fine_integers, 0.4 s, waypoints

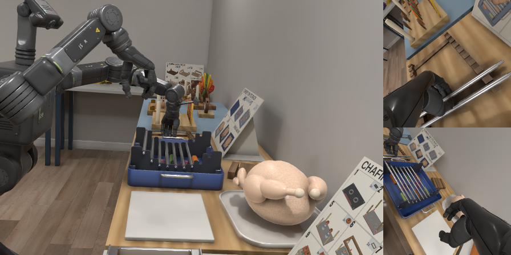R 422 -293 1182, 0 0 -100, 90 43 0, 32, tips 15 23 124, 23 71 125, 7 70 126, -10 40 66, -21 39 60. L 560 380 887, 4 -33 -94, 12 -94 33, 15, tips 15 -32 124, 21 -62 126, 4 -62 126, -13 -63 122, -28 -65 109. Base. Camera 488 -1456 1349, 8 97 -21, 99 -6 8
42169,-29269,118247,16800,26490,15,3238,1459,2323,12414,2333,7071,12523,657,7050,12551,-985,4016,6575,-2128,3941,5953,55987,38037,88716,28028,1765,226,1518,1473,-3171,12430,2121,-6200,12593,377,-6179,12554,-1286,-6300,12199,-2809,-6494,10944,0,0,0

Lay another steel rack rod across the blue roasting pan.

42205,-29314,118232,16822,26461,-41,3221,1466,2384,12411,2427,7072,12522,651,6980,12558,-987,4015,6580,-2107,3951,5955,56051,38046,88735,28101,1635,296,0,1475,-3773,12434,2122,-5464,12549,377,-5579,12554,-1288,-5518,12155,-2729,-5736,10946,64,-30,-1
